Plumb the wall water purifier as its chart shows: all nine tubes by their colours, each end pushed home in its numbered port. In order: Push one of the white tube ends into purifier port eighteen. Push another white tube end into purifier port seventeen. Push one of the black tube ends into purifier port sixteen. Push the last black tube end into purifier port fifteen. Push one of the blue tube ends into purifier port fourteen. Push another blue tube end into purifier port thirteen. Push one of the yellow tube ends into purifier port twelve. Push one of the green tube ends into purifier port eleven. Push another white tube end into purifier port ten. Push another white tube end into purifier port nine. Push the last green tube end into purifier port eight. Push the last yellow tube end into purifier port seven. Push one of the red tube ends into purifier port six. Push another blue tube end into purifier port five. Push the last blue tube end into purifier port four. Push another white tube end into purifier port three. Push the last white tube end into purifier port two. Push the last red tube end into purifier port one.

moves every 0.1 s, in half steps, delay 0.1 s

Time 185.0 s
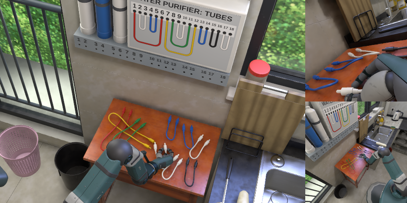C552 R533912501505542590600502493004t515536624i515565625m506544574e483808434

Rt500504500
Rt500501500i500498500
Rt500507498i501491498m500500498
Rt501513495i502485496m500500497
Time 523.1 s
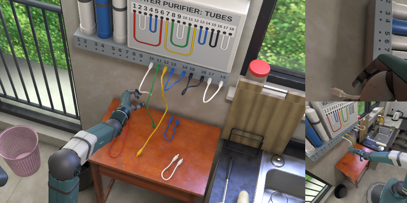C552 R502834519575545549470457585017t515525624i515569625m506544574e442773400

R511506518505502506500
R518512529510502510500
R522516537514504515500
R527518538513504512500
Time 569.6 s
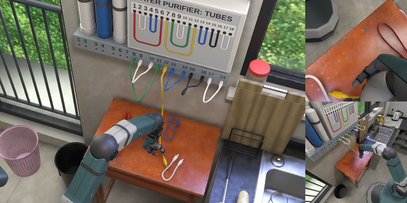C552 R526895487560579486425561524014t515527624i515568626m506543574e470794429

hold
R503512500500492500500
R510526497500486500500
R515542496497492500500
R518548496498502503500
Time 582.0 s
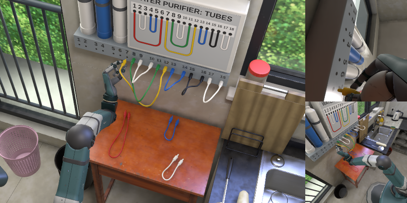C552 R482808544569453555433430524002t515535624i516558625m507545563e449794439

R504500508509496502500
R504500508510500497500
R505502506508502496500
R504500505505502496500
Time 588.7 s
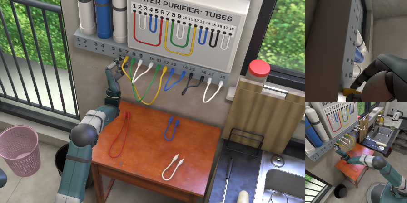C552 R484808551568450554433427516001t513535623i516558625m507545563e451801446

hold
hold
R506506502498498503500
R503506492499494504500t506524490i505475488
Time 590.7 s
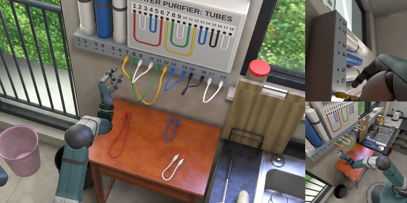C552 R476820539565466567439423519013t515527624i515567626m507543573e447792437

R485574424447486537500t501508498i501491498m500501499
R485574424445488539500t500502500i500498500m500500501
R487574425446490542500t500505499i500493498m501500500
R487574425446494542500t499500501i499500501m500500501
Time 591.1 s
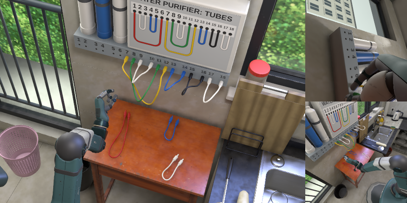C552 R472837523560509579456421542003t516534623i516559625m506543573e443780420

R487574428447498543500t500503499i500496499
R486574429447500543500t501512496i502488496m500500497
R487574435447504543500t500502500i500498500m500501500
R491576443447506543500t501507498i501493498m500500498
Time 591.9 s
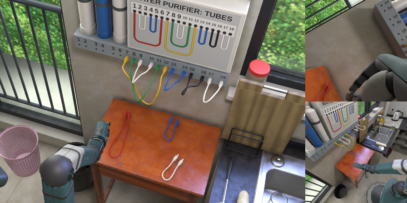C552 R466872498531586541501457590000t516539622i517553624m506544573e437772395

R523568523460518530500t500499501i500501501m500500497
R525562529465516526500t500503499i500497499m500500501
R527558533469516521500t501504499i501496499m501500497
R526558535470516520500t500501500i500499500m500500502
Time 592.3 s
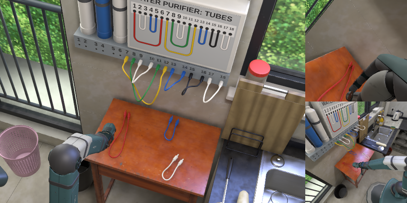C552 R470887501513598512520486597000t515540623i517553625m506544572e442775408

R525554534473516519500t500501500i500499500m500500498
R524548531475514516500t499497501i499503501m500500503
R519538525482512511500t500498501m500500502
R514526515487508508500
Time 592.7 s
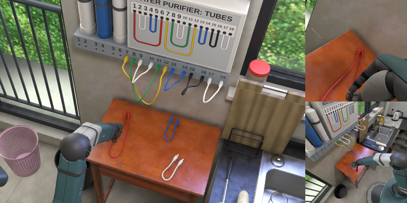C552 R475899508498599489532511594000t515539624i516554625m506543573e449784425

R507512508
R503504502499502502500i500501500
hold
hold
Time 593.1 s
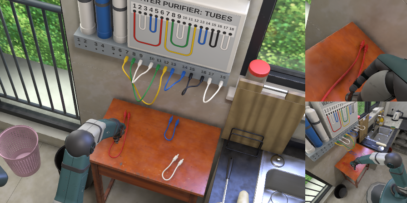C552 R476902509495599485534516593000t515538624i516556625m506544574e450785428

R500510500t500501500i500499500
R500522500t500505500i501496500
R500532500
R501534498t500502500i500497500
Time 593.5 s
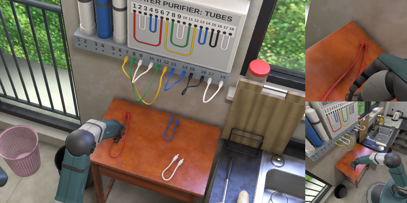C552 R476904509494599486534516593000t515539624i516555626m506544574e451786429

R508530493500502500500t500505498i500494498m500500499
R521522486500504500500t501507497i501492497m500500497
R537512475500508500500t500505499i501495499
R549504465500512500500m500500497
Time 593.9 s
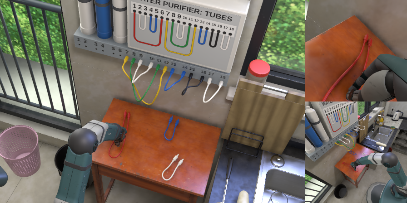C552 R478910508494599486535516592000t515541624i517552625m506544573e453789431

R557500461500514500500t500504499m500500497
R559500459500516500500t501508497i501492497m500500497
R560500460500516500500m500500497
R562498462500516500500m500500497
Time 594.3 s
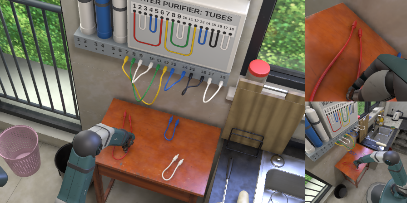C552 R488910500493599486544516588000t515542624i517551626m506544569e457788428

R565500464500514500500t501508498m500500497
R565500467500514500500m500501498
R566500470500514500500m500501498
R567500471500514500500
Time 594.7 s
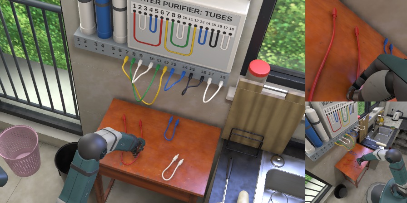C552 R500910493491599487554515583000t515542625i516552626m506544566e461787425

R567500471500514500500
R568498474500514500500
R562492474500514500500
R555482477500512500500
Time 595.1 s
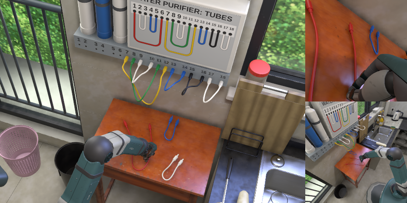C552 R514910487490599488563516576000t515542625i516552626m506545564e467788422

R535464484
R515450494
R504452498
R501466498
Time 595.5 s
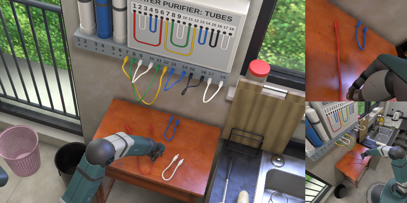C552 R520904484489599488566516573000t515542625i516552626m506545564e467786419

R503482500500500500500t501505499i501495499
Rt501504499m500499502
R500498500t501504498
Rt501503498i501496498m500499503
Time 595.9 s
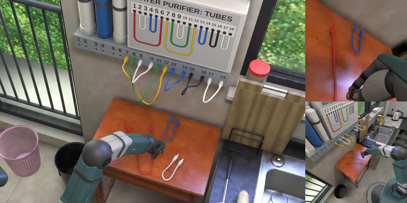C552 R520899484490599488566516574000t515542625i517553626m506544565e465785417

Rm500500503
Ri501496498
R500500500503502500500i500496499
R497498500506508499500t500501500i500499500m500500502
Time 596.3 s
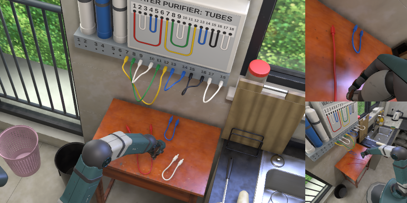C552 R520899484490599488566516574000t515542624i517553625m506544568e465784417

R493494500510512500500t500495500i499505500m500500504
R490490500517518500500t500492500i499507500m500500505
R487490500522522501500t500491500i499509500
R487490500523524503500i499506500
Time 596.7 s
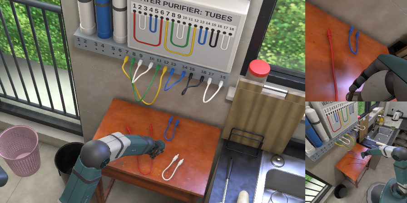C552 R519898485489599496572510569000t515538624i516556626m506544572e464783416

R484490501525526504500t500494500i499506500
R483488502528526503500
R477488507532526504500t501496500i500505500
R465490516537526508500i500503500
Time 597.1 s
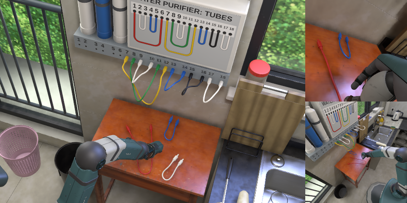C552 R516895486489598516583500556009t515530624i515564626m506544574e460781413

R451490528544526511500t500498500
R436492544552524514500
R425496556555522519500
R421502561559518525500
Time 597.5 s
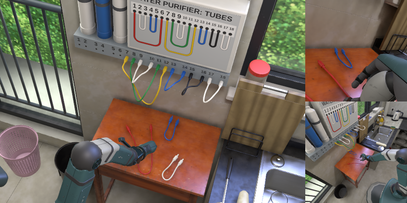C552 R507893492488587547592492538013t515528624i515567626m506544574e457780413

R427514563557514528500
R440536565551510526500
R457554563542506524500
R473560552531504519500
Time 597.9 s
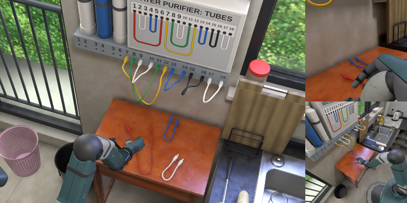C552 R493895506482560578597496526013t515527624i515567626m506544574e458786425

R484552541522502514500
R491540528514502508500
R497526518509500504500
R500514507
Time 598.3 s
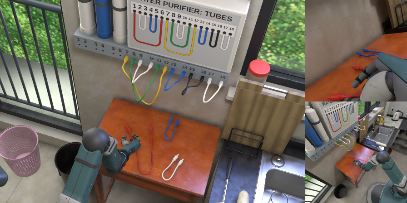C552 R489904516479544587597501523013t515527624i515567626m506544574e462799440

R500504503502500501500
hold
hold
R500500510
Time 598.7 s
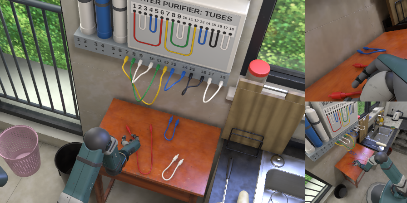C552 R489906517478542588597502523013t515527624i515567626m506544574e463802442

R500502523500498503500
R501504538499498502500
R501506548500496500500
R498512546500496497500
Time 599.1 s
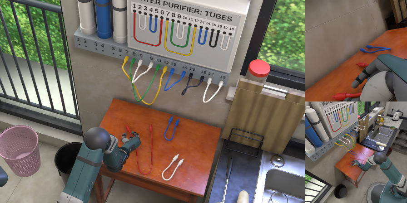C552 R489907522477542588597503524013t515527624i515567626m506544574e462803443

R497520538500496497500
R496520525
R498518516500498500500
R498514509
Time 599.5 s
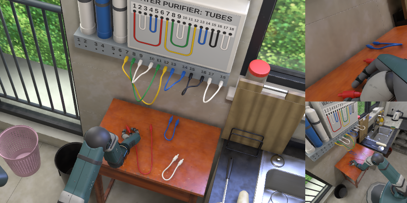C552 R489910529475542587596502527013t515527624i515567626m506544574e462807447

R498512506
hold
R499506502t500501500
Ri499500500
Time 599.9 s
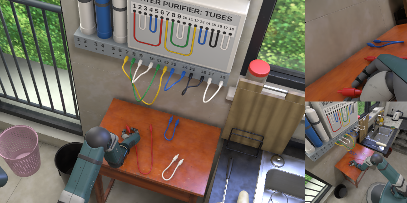C552 R489912530475542587596502527013t515527624i516566626m506544574e463809448

Ri499499500
Rt500504500i500495500
hold
Rt500504500i500494500
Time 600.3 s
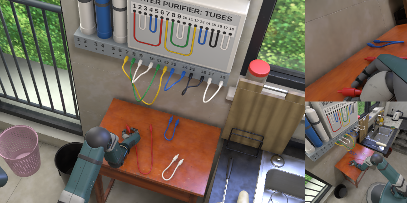C552 R489912530475542587596501527010t515530624i516565626m506544574e463810448

Rt499503500i500494499
Rt499503500i500493499
Rt499503500i500493499
Ri500496499
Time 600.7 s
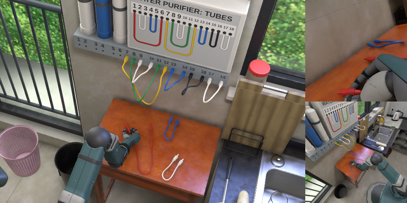C552 R489912530475542587596501527004t516532624i516560626m506544573e463810448

Rt500509498i501490497m500500499
Rt501515495i503484494m500500497
Rt501517494i503483493
Ri503483494m500500497
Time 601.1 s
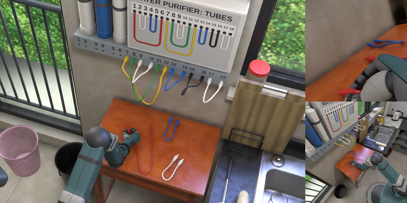C552 R489912531475542587596501527002t516534624i516558625m506544571e463810448

Rm500500497
R500502500m500500497
R500496500500500503500
R500488500m500500497
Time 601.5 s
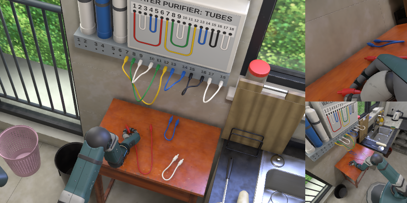C552 R489912531475542587596502527002t516534624i516558626m506544569e463810448

R500480500t501514496i502486495m500500497
R501476498t500509498i501490497m500500497
R501478498t500507498i501492497m500500497
R500480500m500501498
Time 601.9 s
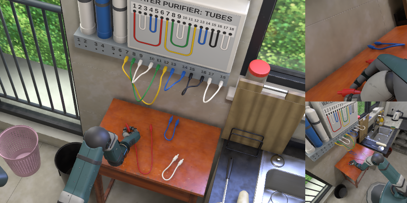C552 R489908530474542587596503527003t515533625i516558626m507544565e462807447

R500486500
Ri501492498
R500500500
hold
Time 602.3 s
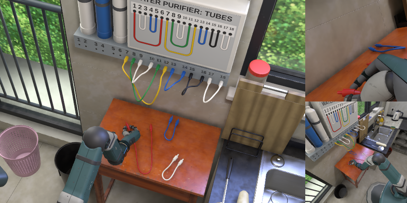C552 R489906530474542587596503527004t515533625i516558626m507545564e461805445

hold
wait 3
R500498500502500501500t501511497i502489496
R500496497t501512497
R498492496i502488496m500500499
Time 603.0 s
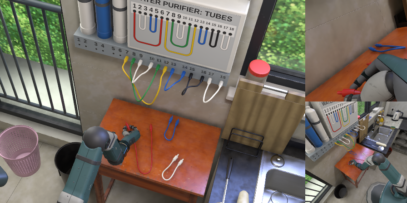C552 R488906530474541588596503527003t515533625i516558626m507545564e461805445

R498488493500500497500i502489496
R496482489500498493500
R494476485502498491500
R492466481502496487500
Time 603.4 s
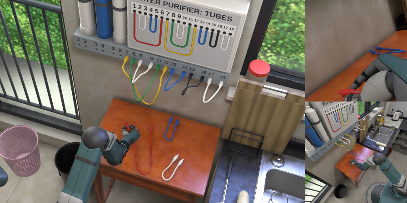C552 R488903529475542587596500528003t515533625i516558626m507545563e461803444

R489456479503494482500
R485446476503494477500
R482438474503492472500
R476428472504490465500
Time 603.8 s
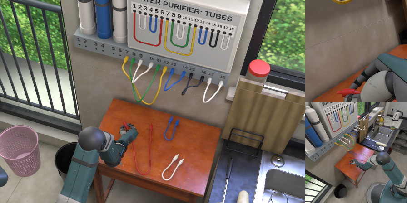C552 R486893524477544587594486531003t515533625i516558626m507545563e459797439

R473422472506490459500t501514495i502487495
R471414473508490453500t501517494i502484494
R467412475509490449500t502519493i503482493
R463406477509490444500t502521492i503480492
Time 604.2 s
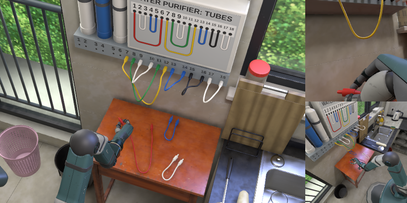C552 R481877518485546587583458536003t515534624i516558625m507545563e454788430

R462404481509492442500t502523491i504478490
R460402487510494440500t503524491i505477490
R459402491512496438500
R461400495513498440500
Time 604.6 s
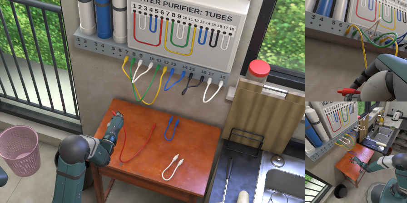C552 R474857514500545590556426537002t516534624i516558625m507545563e447780418

R463398499515500441500
R466394502516504442500
R468392506515506444500
R474388508514508448500t500521492i504480491
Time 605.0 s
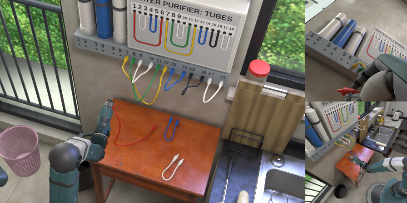C552 R468835514518532593520406529002t517534624i516558625m507545563e441775408

R477384510515510454500t499514495i502486495
R482382511515512456500t499511497i502489497
R485384514514514458500t499512496i501488496
R489390514515514461500t499511496i502489496
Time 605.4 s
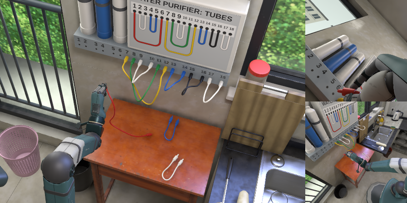C552 R464811516534515593490402519003t516533625i516558626m507545563e438772398

R494398518514516465500
R499414522514516468500t499513496i502488496
R499430524516516469500
R503452530515518471500
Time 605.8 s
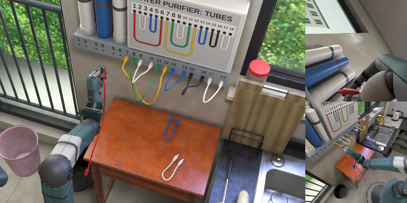C552 R464789521547494588465407512003t516533624i516558626m507545563e437772395

R505470534513518472500t500513496
R509490537512518474500t500512497i502489496
R510508540513518477500
R513528542511518478500t501512497
